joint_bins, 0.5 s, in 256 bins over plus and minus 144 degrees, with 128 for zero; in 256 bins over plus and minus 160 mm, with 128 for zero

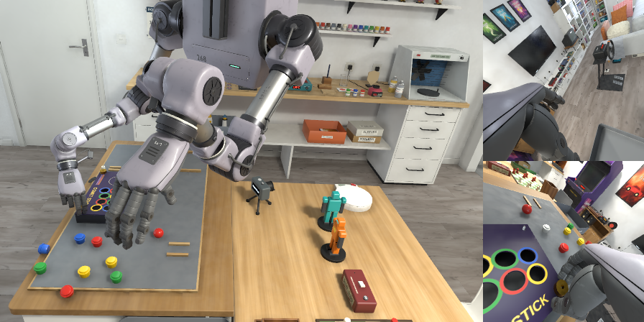R joints -4 28 83 64 -69 -79, 368 -366 950, 1 -1 -100, 42 91 -1, 30, tips 15 24 124, 23 70 126, 5 69 125, -11 40 66, -27 37 59. L joints 40 -3 105 -3 -108 -1, 589 255 1362, 0 0 -100, -100 0 0, 96, tips 15 12 123, 26 -105 124, 5 -106 125, -16 -106 122, -40 -102 103. Torso joints 747. Base. Camera 882 625 1723, -73 -48 -48, -58 81 7

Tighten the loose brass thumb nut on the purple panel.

146 119 108 108 99 81 81 128 128 128 128 128 128 128 128 128 128 128 128 128 128 128 128 128 128 128 128 128 255 128 128 128 128 128 128 128 128 128 128 128 128 128 128 128 128 128 128 128
